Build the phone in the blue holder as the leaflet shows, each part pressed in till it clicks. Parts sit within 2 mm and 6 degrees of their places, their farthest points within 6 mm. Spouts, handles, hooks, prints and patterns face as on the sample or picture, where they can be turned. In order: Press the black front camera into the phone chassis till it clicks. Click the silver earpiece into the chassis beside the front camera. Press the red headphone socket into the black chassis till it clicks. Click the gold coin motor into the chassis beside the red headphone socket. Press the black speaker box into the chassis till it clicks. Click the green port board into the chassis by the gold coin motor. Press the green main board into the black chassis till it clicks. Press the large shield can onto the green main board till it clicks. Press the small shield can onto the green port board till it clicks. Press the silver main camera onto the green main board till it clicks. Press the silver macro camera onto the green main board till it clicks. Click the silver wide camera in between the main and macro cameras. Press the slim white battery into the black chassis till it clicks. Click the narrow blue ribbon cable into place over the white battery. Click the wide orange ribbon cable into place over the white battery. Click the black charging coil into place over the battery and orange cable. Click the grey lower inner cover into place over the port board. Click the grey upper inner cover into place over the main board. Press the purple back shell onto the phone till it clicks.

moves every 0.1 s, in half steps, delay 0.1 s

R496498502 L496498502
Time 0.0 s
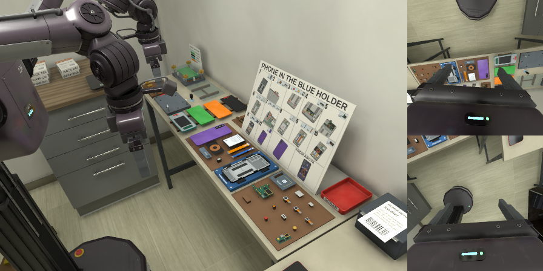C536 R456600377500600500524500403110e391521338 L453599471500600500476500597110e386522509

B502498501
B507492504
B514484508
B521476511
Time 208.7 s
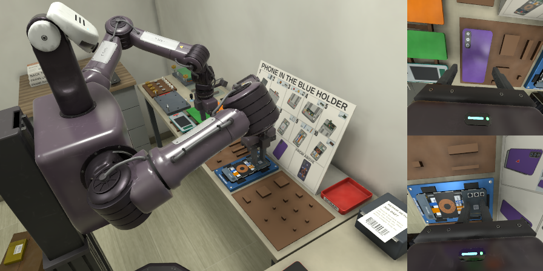C536 R529675450500600501589500546022e515579381 L487665500500600500546500411083e419569514

hold
hold
R500512496 L502514500
R500498496 L502528500
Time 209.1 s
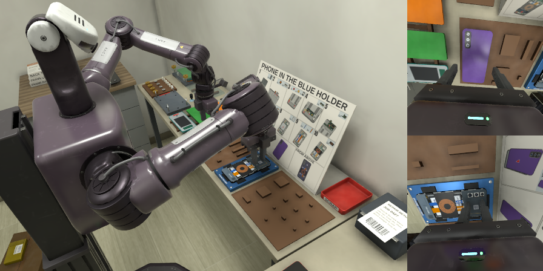C536 R529675450500600500589500546022e515579381 L487665500500600500546500411083e420569514

R500492496 L500530498e510524505
R502484494500502500540 L498526496e505530510
R503476480500500500540 L496516496e504522508
R510472461502500500540 L498506496
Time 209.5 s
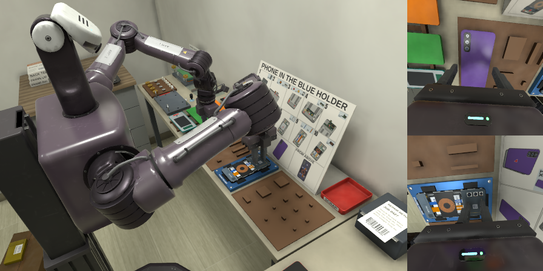C536 R530674450499600500589501545022e515578380 L488672500500600500546500411083e421574516

R520468439502500500540 L500502496
R530466424500500500540e512472439 L500500496
R533466420500500500536e506468438
R531470420e506478436
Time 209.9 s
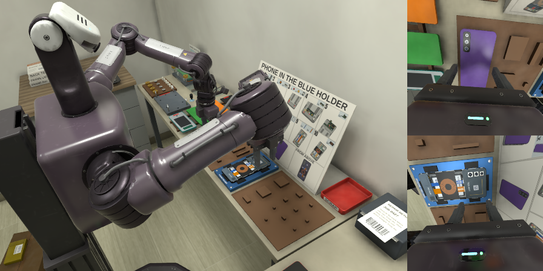C536 R534667438500600500589500545058e518572368 L488673500500600500546500411083e421575516

R529474420
R531480418
R531486420
R531490420
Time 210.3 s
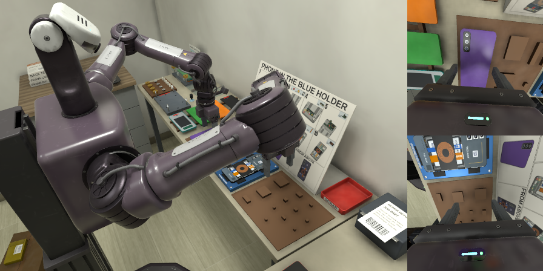C536 R542661419500600501589500545080e519568348 L488673500500600500546500411083e421575516

R531496420
R529500422e495498452
R524504436
R517504455
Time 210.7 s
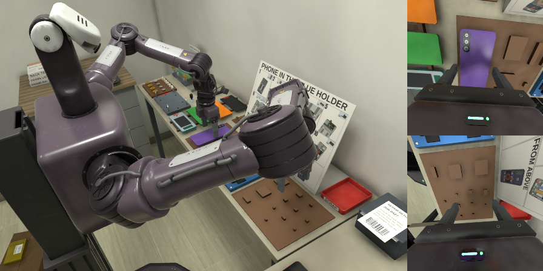C536 R549661403500600501589500545080e518568338 L488673500500600500546500411083e421575516

R508504471
R503500486
hold
hold
